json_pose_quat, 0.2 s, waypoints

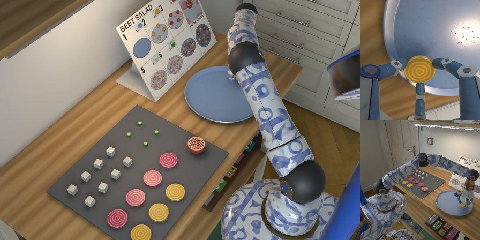R 466 -429 51, 0 0 -100, 87 49 0, 50, tips 0 -34 146, 29 16 146, -28 17 146. Base. Camera -30 672 1127, 38 -55 -75, -82 -57 0
{"arm": {"position": [0.466, -0.429, 0.051], "rotation": [0.001, -0.503, -0.864, -0.002], "gripper": 0.050, "thumb": [0.000, -0.034, 0.146], "index": [0.029, 0.016, 0.146], "middle": [-0.028, 0.017, 0.146]}, "base": [0.000, 0.000, 0.000]}

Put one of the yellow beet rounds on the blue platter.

{"arm": {"position": [0.469, -0.430, 0.033], "gripper": 0.036, "thumb": [0.000, -0.027, 0.145], "index": [0.021, 0.012, 0.143], "middle": [-0.020, 0.012, 0.143]}, "base": [0.000, 0.000, -0.001]}
